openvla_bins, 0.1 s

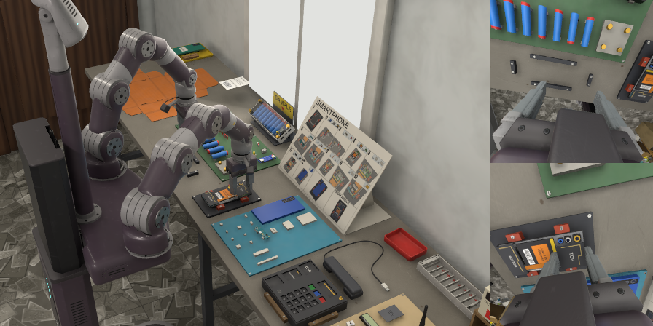R -12 85 2178, -1 82 57, 88 -27 40, 51. L -203 -109 2274, 0 82 58, 46 51 -72, 94. Base. Camera 1354, 0 -82 -58

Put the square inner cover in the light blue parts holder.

128 127 127 128 128 128 111 128 128 128 128 128 128 255 128 128 128
